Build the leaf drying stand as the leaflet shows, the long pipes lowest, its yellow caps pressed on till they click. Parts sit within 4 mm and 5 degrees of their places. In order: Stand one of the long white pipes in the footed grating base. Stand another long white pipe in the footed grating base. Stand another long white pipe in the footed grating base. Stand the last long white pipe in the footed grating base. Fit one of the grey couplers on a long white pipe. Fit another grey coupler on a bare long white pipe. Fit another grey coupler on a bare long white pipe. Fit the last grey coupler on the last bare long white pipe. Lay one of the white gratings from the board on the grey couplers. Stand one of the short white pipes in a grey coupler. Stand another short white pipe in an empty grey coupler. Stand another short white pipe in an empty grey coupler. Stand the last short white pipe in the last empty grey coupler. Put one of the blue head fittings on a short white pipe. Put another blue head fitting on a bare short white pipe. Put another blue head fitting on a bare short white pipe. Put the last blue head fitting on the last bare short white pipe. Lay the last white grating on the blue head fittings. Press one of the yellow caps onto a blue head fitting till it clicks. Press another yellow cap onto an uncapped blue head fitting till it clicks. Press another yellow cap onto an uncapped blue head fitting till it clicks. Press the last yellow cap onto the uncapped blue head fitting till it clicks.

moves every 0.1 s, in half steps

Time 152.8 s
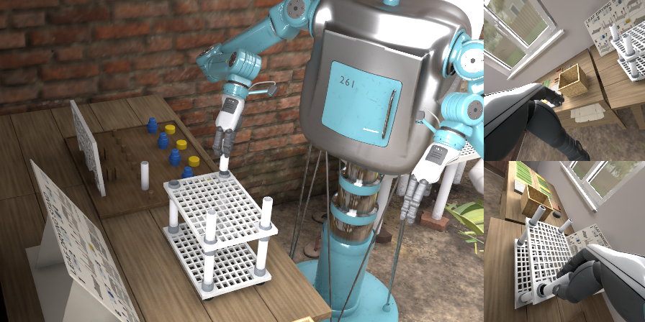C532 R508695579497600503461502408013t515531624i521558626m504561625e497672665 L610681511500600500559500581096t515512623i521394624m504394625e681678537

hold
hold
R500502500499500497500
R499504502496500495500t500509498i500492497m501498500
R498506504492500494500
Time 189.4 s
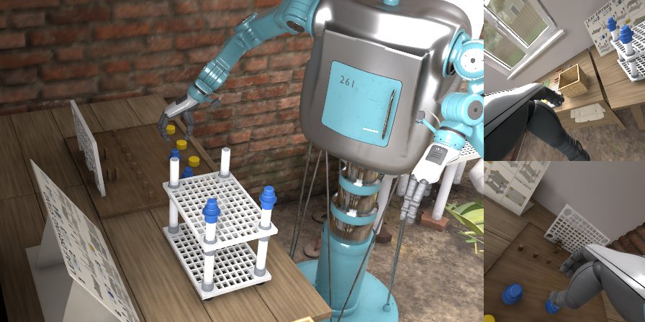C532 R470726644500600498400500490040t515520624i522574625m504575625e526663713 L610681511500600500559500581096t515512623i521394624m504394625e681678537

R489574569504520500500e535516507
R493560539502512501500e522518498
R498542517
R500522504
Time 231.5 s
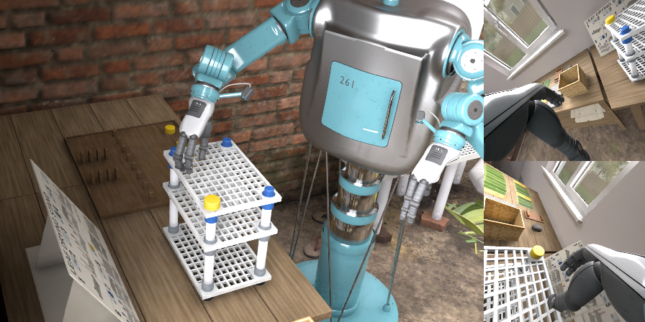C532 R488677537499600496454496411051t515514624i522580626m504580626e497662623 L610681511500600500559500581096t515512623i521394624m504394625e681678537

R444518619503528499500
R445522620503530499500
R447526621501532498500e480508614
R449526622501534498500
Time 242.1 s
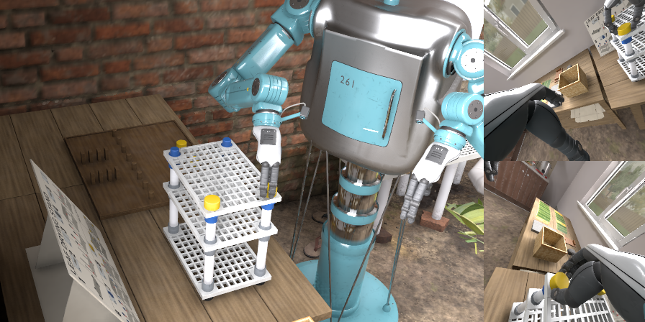C532 R532687528504600493490493401026t515524624i521566626m504565625e508671617 L610681512500600500559500581096t515512623i521394624m504394625e681678537

R498504499500500500500
hold
hold
R500504500
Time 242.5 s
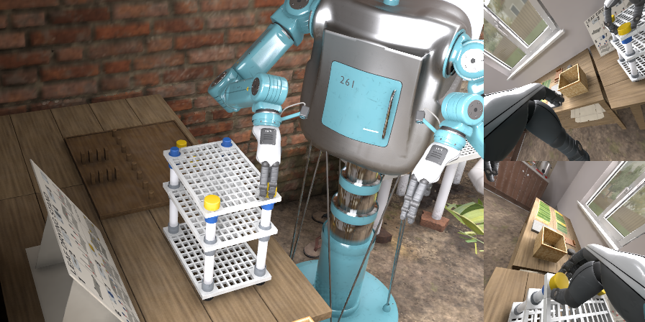C532 R532687527504600493490493401026t515524624i521566626m504565625e508671617 L610681511500600500559500581096t515512623i521394624m504394625e681678537

Rt502523494i500484495
R500502500503500499500t501511498i500492498m500497499
Rt500499500i499500500m500501500
R500502500500500500500i499501500
Rt500499500i500502500m500502500
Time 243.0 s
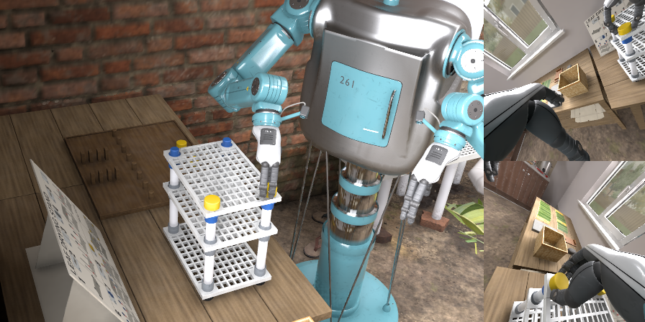C532 R532687527504600493490494401030t515522624i521568626m503566625e508671616 L610681511500600500559500581096t515512623i521394624m504394625e681678537

Rt500499500i500502500m500502500
R500500500t500497500i500503500m500503500
R500498500t500491500i500509500m500510500
R500496500t500487500i500510500m500512500
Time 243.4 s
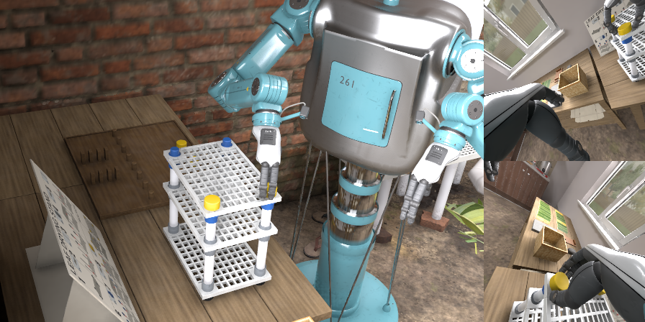C532 R532687528504600493490494401038t515519624i521573626m503571625e508671617 L610681511500600500559500581096t515512623i521394624m504394625e681678537

R500486500t500493500
R500474500500502500500t500499500
R490460511500506500500
R472448528500512500500m501501500
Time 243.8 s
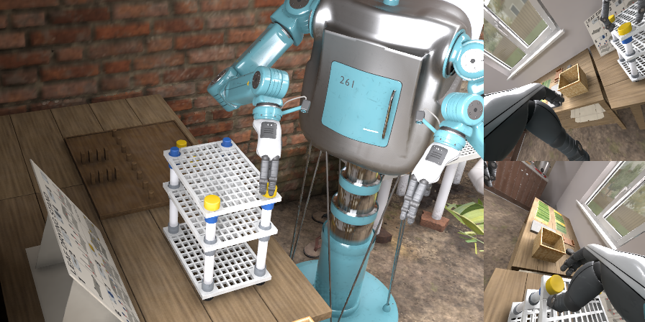C532 R531682528504600493488494401052t515512624i521580626m503580625e507669616 L610681511500600500559500581096t515512623i521394624m504394625e681678537

R446450551501518498500
R424468575503524499500
R411490591503528499500
R406504597503530499500
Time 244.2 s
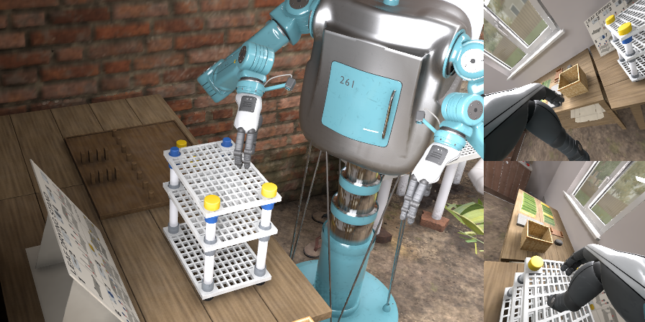C532 R517675543503600493472494404052t515513624i521580626m504581625e499668626 L610681511500600500559500581096t515512623i521394624m504394625e681678537

R406516600503534499500
R410522602504536500500
R413528604504538500500
R416532603503538499500
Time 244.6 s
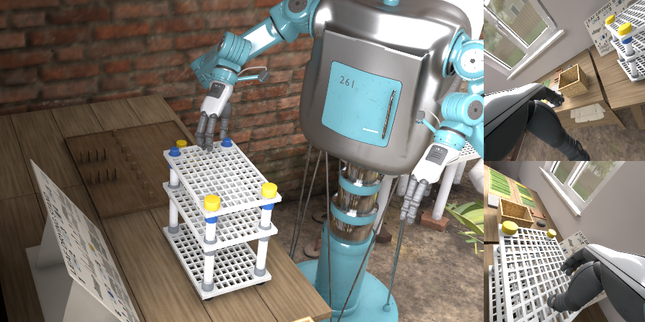C532 R498679565502600494449496414052t515513624i521580626m504581625e494669649 L610681511500600500559500581096t515512623i521394624m504394625e681678537

R422538604503540499500
R428542607503542499500
R435546610504542500500e509468620
R441548611504542500500
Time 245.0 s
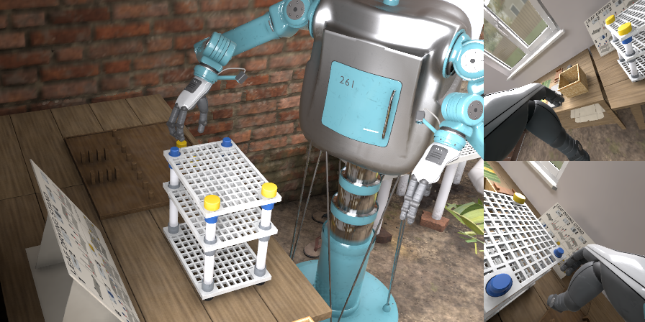C532 R482688587502600495425498433052t515513624i521580626m504581625e495665675 L610681511500600500559500581096t515512623i521394624m504394625e681678537

R449550613503542499500
R459554612503540499500e543484595
R467556614504540500500e567520579
R476560618505542498500e584536572
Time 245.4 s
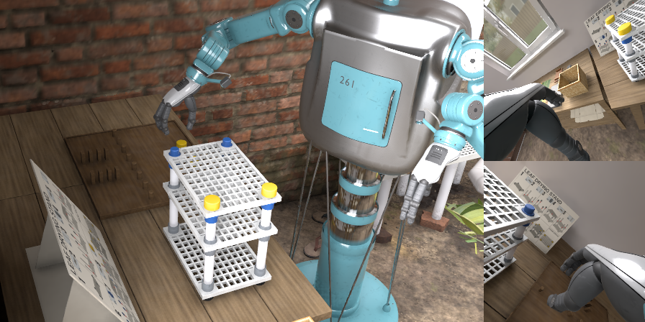C532 R473699611501600495409499458052t515513624i521580626m504581625e504662696 L610681511500600500559500581096t515512623i521394624m504394625e681678537

R480562623504542500500
R486564624504542500500
R492566622504540500500
R497568621504538497500
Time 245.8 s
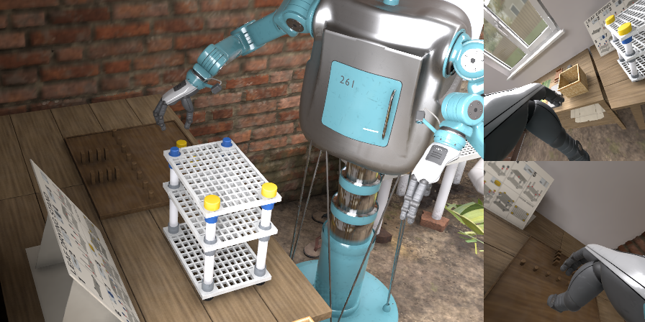C532 R470711637500600497401500487052t515513624i521580626m504581625e524668709 L610681511500600500559500581096t515512623i521394624m504394625e681678537

R502570621504538497500e591508537
R503572619503536499500e584504529
R504576616504534500500e578506519
R506580612504530500500e570508510
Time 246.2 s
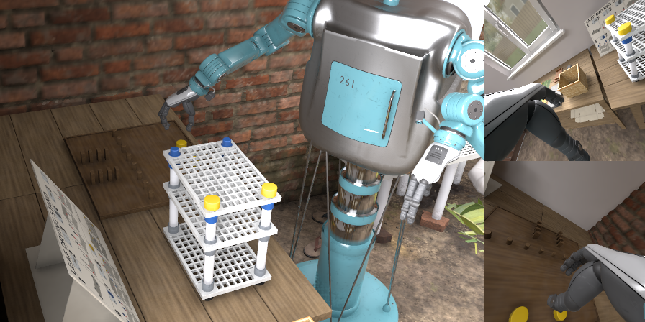C532 R471726662501600498401501513052t515513624i521580626m504581625e543669715 L610681511500600500559500581096t515512623i521394624m504394625e681678537

R507580599503526499500e558512501
R505580580502522501500e542518493
R505570555502516501500
R503554529
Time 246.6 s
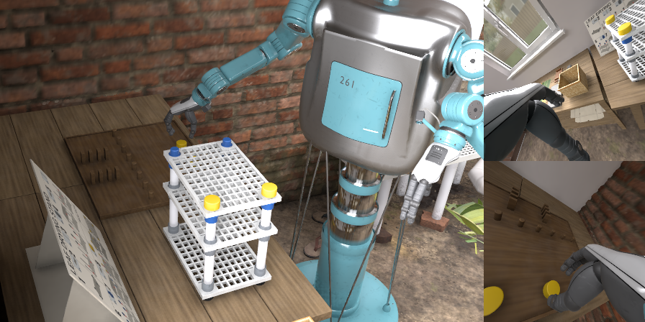C532 R472743680501600500404501529052t515513624i521580626m504581625e552672714 L610681511500600500559500581096t515512623i521394624m504394625e681678536

R502532510500502500500
hold
hold
hold
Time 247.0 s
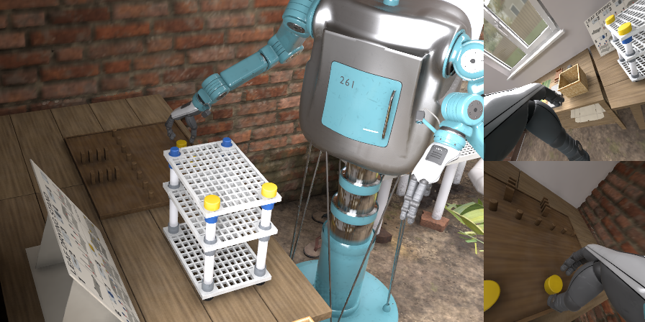C532 R472747681501600500405501530052t515513624i521580626m504581625e553674713 L610681511500600500559500581096t515512623i521394624m504394625e681678536

hold
R500504500t500503500i500497499m500497500
R500510500t500505500i500494499m500495500
R500518500t500505500i500495500m500495500
R499520497t500504500i500496500m500495500
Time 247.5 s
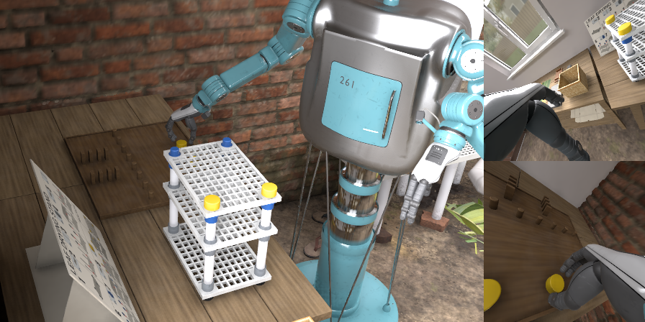C532 R472749681501600500405501530044t515517624i521575625m504576625e553675712 L610681511500600500559500581096t515512623i521394624m504394625e681678536

R498516499t500504500i500496500m500495500
R500512500t500504500i500495500m500495500
Rt500504500i500496500m500495500
Rt500504500i500496500m500495500
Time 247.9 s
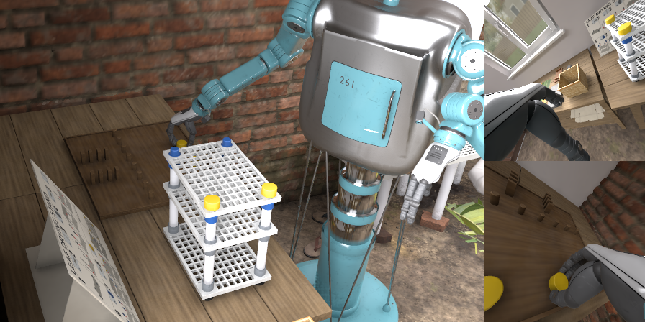C532 R472752681501600500405501530033t516521624i521570625m504570625e553676711 L610681511500600500559500581096t515512623i521394624m504394625e681678536

R500500500t500504500i500495500m500495500
Rt500499500i501500500m500495500
Ri500501500m500495500
Rt500505499i500497499m500500499
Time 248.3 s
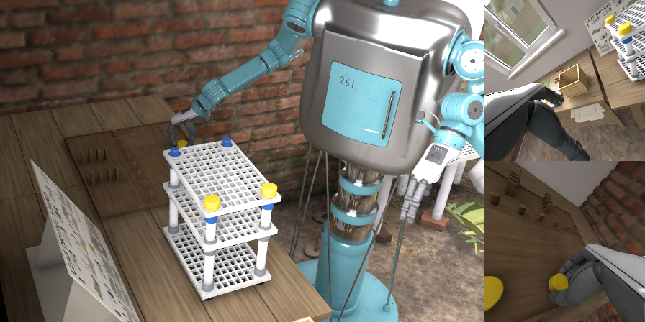C532 R472751681501600500405501530031t515521625i521569625m504565626e553676711 L610681511500600500559500581096t515512623i521394624m504394625e681678536

Rt500510498i500494499m500500499
R500492500t500507499i500497499m500501499
R501478498500498500500m500499500
R500456487500494500500i499496499
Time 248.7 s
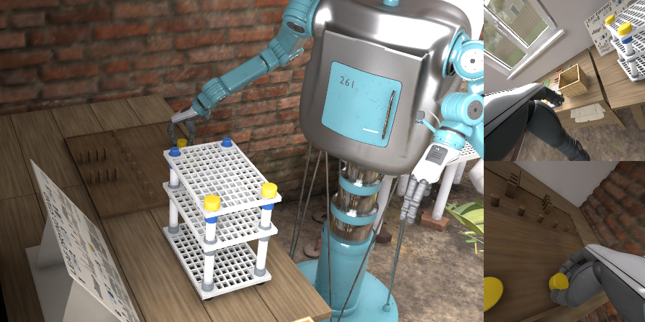C532 R472749680501600500404501529029t515523624i521568625m504567625e553675712 L610681511500600500559500581096t515512623i521394624m504394625e681678536

R500432466501488498500m500498499e480470521
R500414441505482496500e460468520
R500406419509478491500t501506499e436476509
R500404402514476491500t501507499i500495499e413484493
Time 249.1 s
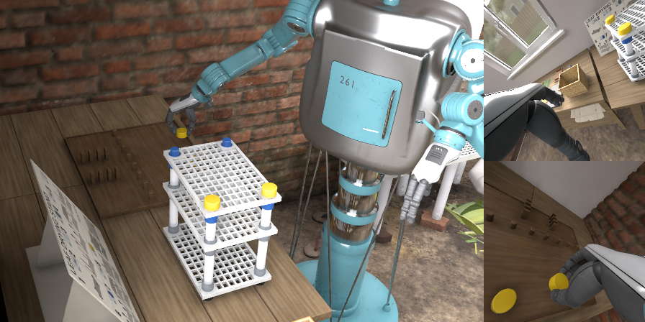C532 R472733669504600503402503518029t515523624i521568625m504566625e545669715 L610681511500600500559500581096t515512623i521394624m504394625e681678537

R502406394516474491500t501508499m500498500e393488475
R503410393517472489500e381488460
R503412391516470491500i500494499e373484444
R504414389514466494500
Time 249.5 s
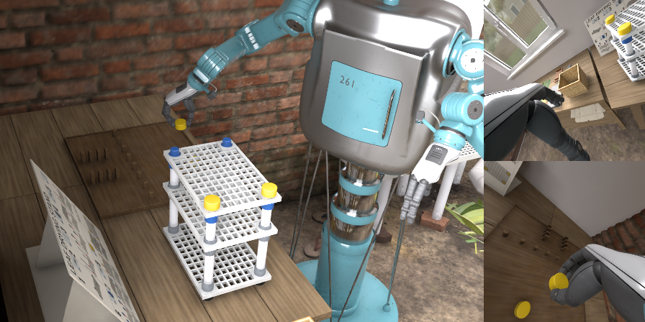C532 R473713647508598516400508498028t515524624i521568625m504566625e522667708 L610681511500600500559500581096t515512623i521394624m504394625e681678537

R510416387511460497500
R513418389504454497500
R518422389496448498500
R526428391490444497500
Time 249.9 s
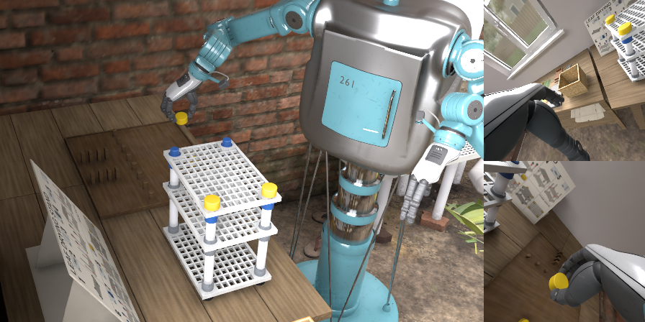C532 R475696624502597522406510467028t515523624i521568625m504566625e501660694 L610681511500600500559500581096t515512623i521394624m504394625e681678536

R535432392484442496500
R546438396480440491500
R559446398478440491500
R572454402481442490500
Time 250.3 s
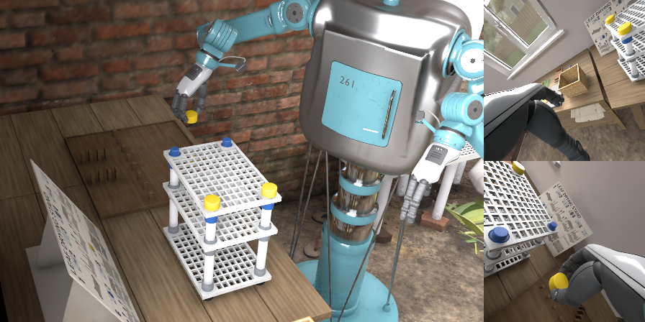C532 R484683602499599511429507430028t515523624i521568625m504566625e494660682 L610681511500600500559500581096t515512623i521394624m504394625e681678536

R585460404482446491500
R588472411485454490500
R583490424490466493500
R566508444495478497500
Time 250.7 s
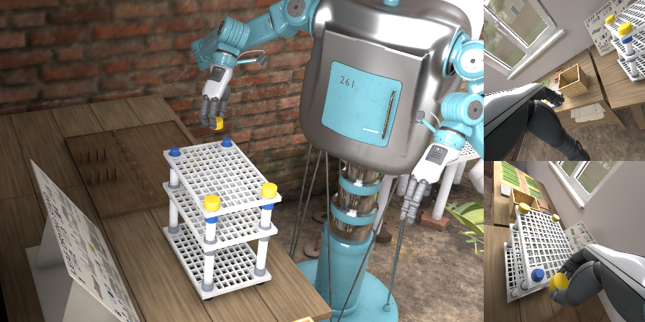C532 R502678584503600502456503410028t515523624i521568625m504566625e492666665 L610681511500600500559500581096t515512623i521394624m504394625e681678536

R539520469496490498500t500506499i500495499
R515520488i500496499
R505512496t500505499
hold
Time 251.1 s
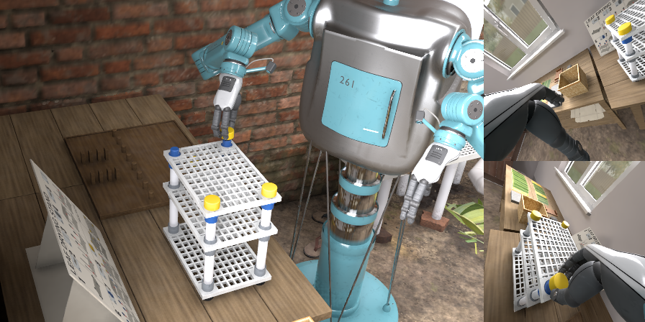C532 R507681580503600501460502408028t515523624i522568625m504566625e494669661 L610681511500600500559500581096t515512623i521394624m504394625e681678537

Ri499496499
hold
R499500502t501508499i499495499
R501506503493500501500t501513497i500492498m500496499
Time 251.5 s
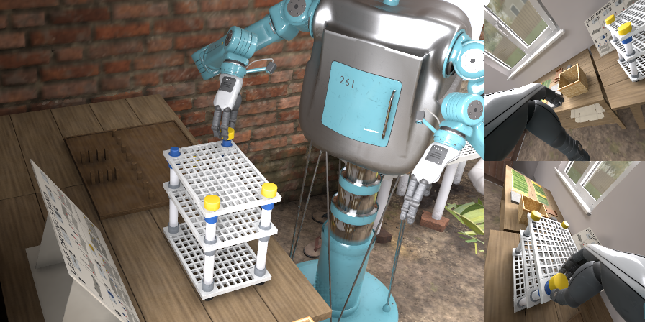C532 R507681579504600501460502408029t515523624i521568625m504566625e494669661 L610681511500600500559500581096t515512623i521394624m504394625e681678537

R501510503487498502500t501517496i500489497m500495498
R501510503490498502500
R502510501t501517496i499488497m500494498
R500510500
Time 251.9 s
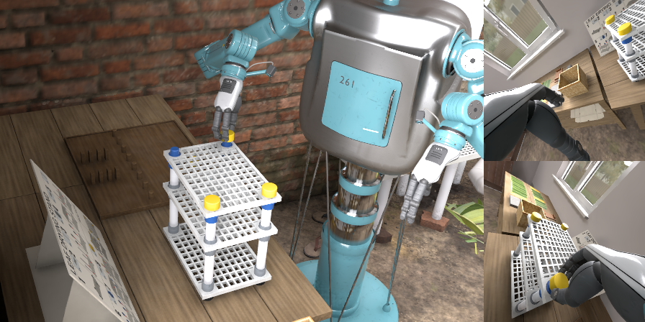C532 R507683580502600495461496408027t515524624i521567625m504566625e495670666 L610681511500600500559500581096t515512623i521394624m504394625e681678537

R500510500
R500510500
R500512500
R500512500
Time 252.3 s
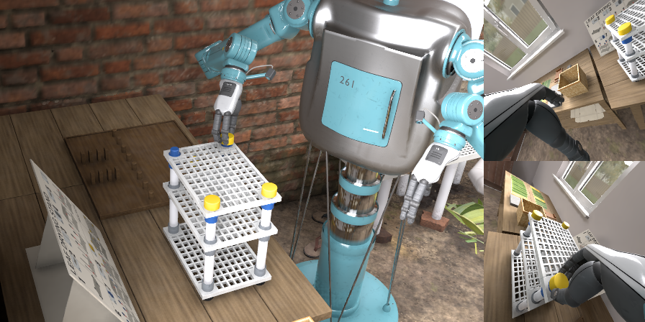C532 R507686580503600495461496408027t515524624i521567625m504565625e496671667 L610681511500600500559500581096t515512623i521394624m504394625e681678537

R500510500
R500510500
R500512500
R500514500t502519495i499487496m501494498
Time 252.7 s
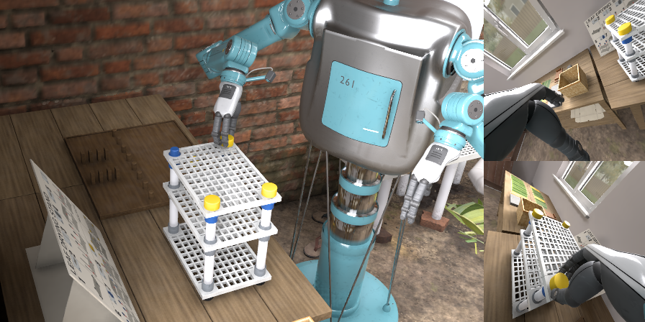C532 R507687580502600494461496408027t515524624i521567625m504565625e497671668 L610681511500600500559500581096t515512623i521394624m504394625e681678537

R500518500t502522494i499486496m501493498
R500522500t502524493i499484495
R500524500
R500526500
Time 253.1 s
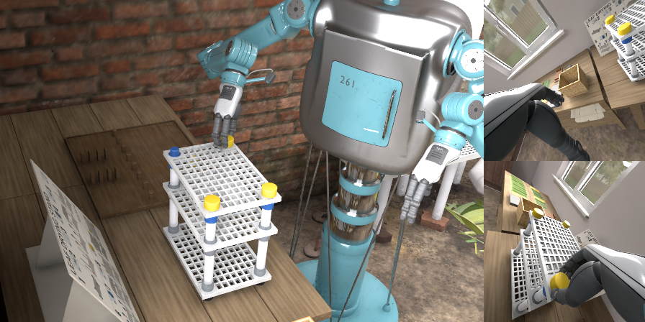C532 R507688579502600494461495408026t515524624i521567625m504565625e497671669 L610681511500600500559500581096t515512623i521394624m504394625e681678537

R500500500
R499500502503500499500
hold
hold
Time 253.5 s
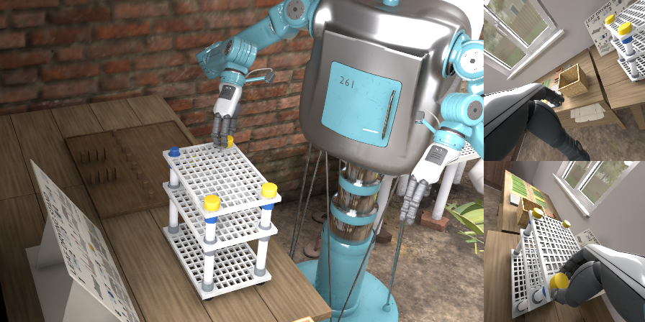C532 R507687579502600494461496408026t515524624i521567625m504565625e497671668 L610681511500600500559500581096t515512623i521394624m504394625e681678536

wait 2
R500502500t501512497i500492498m500496498
Rt500501500i500500501m500499500
Rt500499500i500501500m500501500
Rt500499500i500501500m500502500
Rt500499500i500502499m500503500
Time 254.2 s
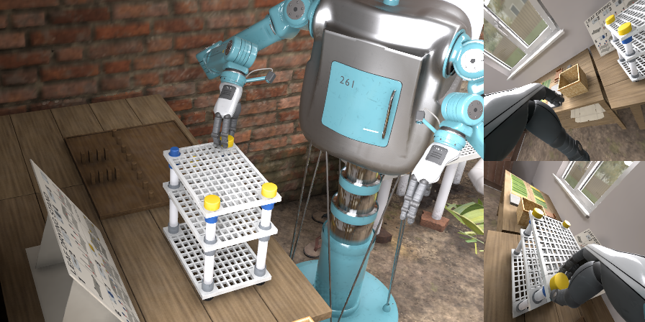C532 R507687580502600494461496408031t515522624i521569626m504567625e497671668 L610681511500600500559500581096t515512623i521394624m504394625e681678537

R500500500t500498500i500503500m500503500
R500496500t500492500i500509500m500510500
R500492500t500490500i500510500m500512500
R500484500500502500500t500494500
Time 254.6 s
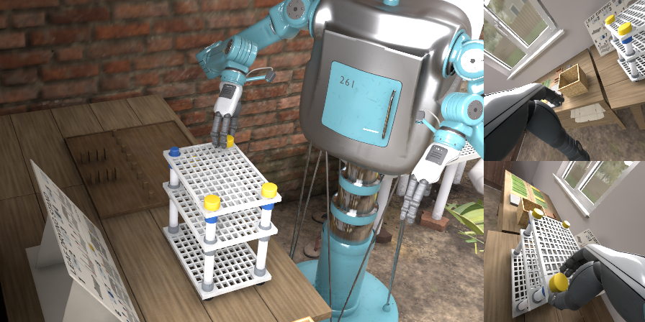C532 R507686580502600495461496408049t515514624i521578625m504578625e496671668 L610681511500600500559500581096t515512623i521394624m504394625e681678537

R496474503
R480470512500506500500
R459472526500512500500
R437492546503522499500
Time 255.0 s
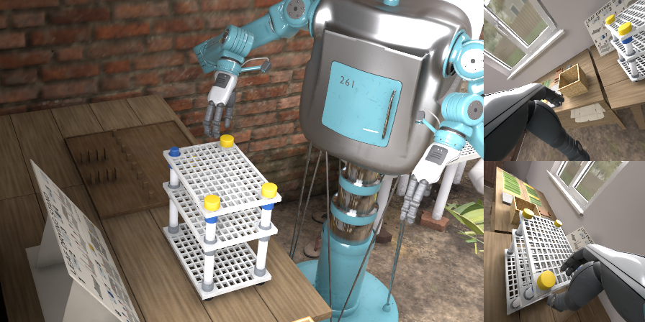C532 R502681583502600494455496411052t515513624i521580625m504581625e494668669 L610681511500600500559500581096t515512623i521394624m504394625e681678537

R419514563503528499500
R417536576502534501500e520468603
R426550585502538501500e538482599
R444564593502542501500e560506588
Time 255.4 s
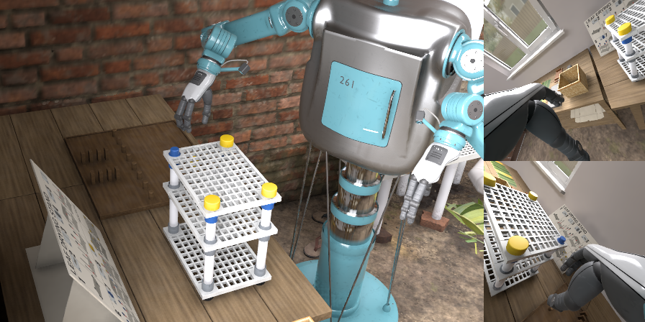C532 R485689600501600495433497425052t515513624i521580625m504581625e499662689 L610681511500600500559500581096t515512623i521394624m504394625e681678537

R462574598503546499500e579528578
R480582598504548500500
R491586597504548502500
R499588597504546502500
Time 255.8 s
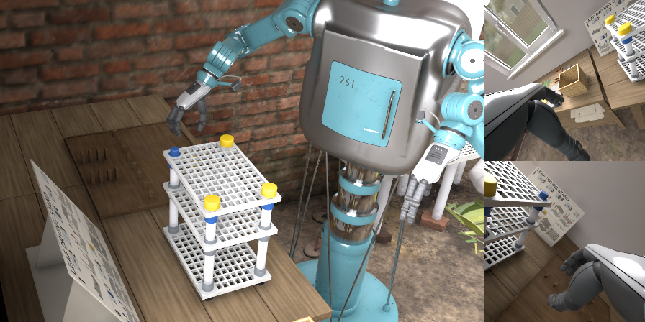C532 R481706621500600497412499452052t515513624i521580625m504581625e517669704 L610681511500600500559500581096t515512623i521394624m504394625e681678537

R503590597504546500500
R507592594504546500500
R508592592503544499500
R507594590503540499500e590514514
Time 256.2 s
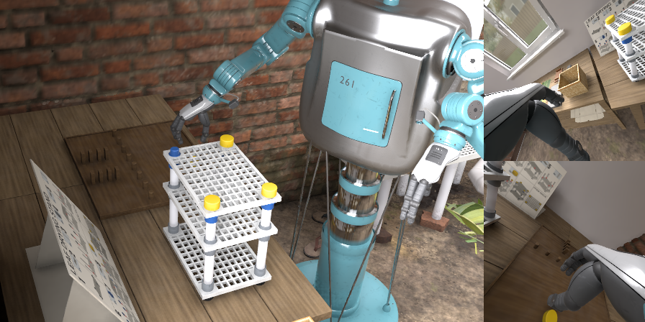C532 R482725641500600498402500482052t515513624i521580625m504581625e540675710 L610681511500600500559500581096t515512623i521394624m504394625e681678537

R507596585503536499500e579512505
R507590572502528501500e564514495
R505578555502522501500e549516490
R504558531502512501500
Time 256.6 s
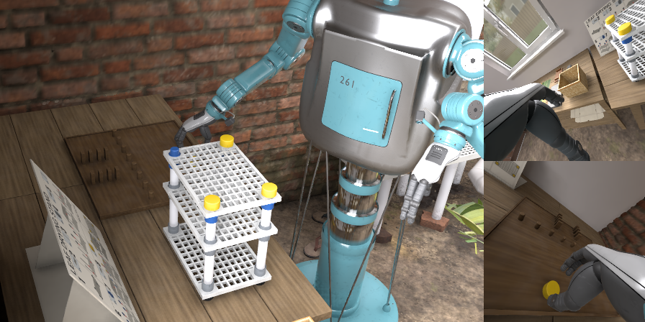C532 R484743655500600500400500502052t515513624i521580625m504581625e554677710 L610681511500600500559500581096t515512623i521394624m504394625e681678537

R501538514
R502520505
hold
hold
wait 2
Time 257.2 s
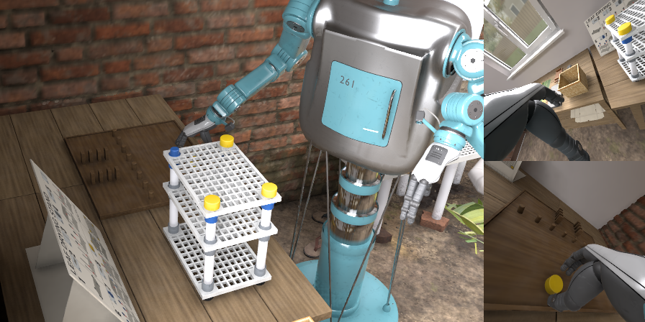C532 R484747656500600500400500502052t515513624i521580625m504581625e556678709 L610681511500600500559500581096t515512623i521394624m504394625e681678537

R498504499t500504500i500497500m500497500
R498510499t500506500i500495500m500495500
R500516500i500495500m500495500
R500520500t500505500i500495500m500495500
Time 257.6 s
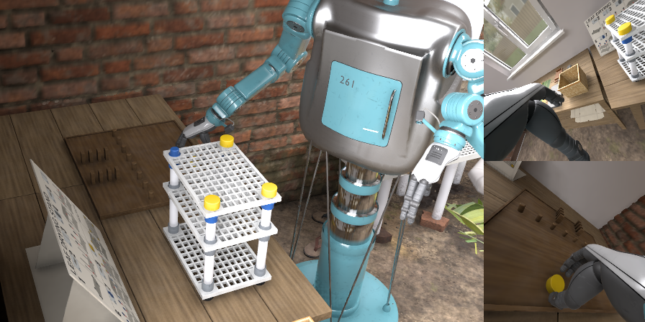C532 R484749656500600500400500502043t515518624i521576625m504576625e556679708 L610681511500600500559500581096t515512623i521394624m504394625e681678537

R500518500t500504500i500495500m500495500
R500512500t500504500i500495500m500495500
Rt500504500i500495500m500495500
Rt500504500i500495500m500495500
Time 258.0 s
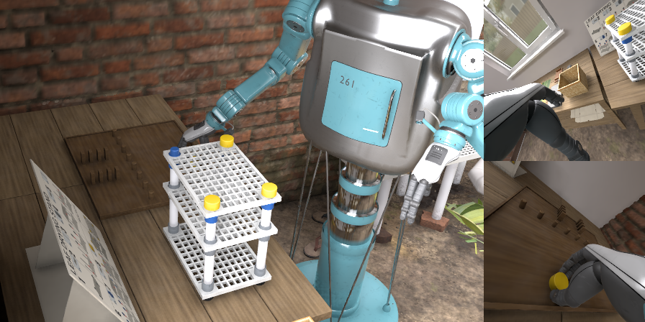C532 R484752656500600500400500502032t515523625i521570625m504570625e556680707 L610681511500600500559500581096t515512623i521394624m504394625e681678537

Rt500501500i501500500m500495500
Rt500499500i500501500m500495500
Rt500503500i500498500m500500499
Rt500509498i500495499m500500499
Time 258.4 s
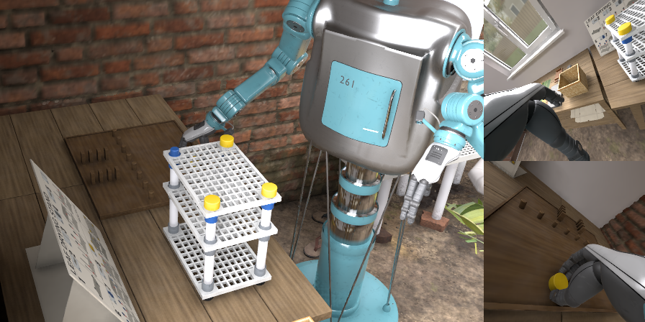C532 R484751656500600500400500502031t515522625i521569626m504566626e556680707 L610681511500600500559500581096t515512623i521394624m504394625e681678537

Rt500507498i500496499
R500492500t500505499
R498480499t500505499i499496499m500498499
R495458488500496500500
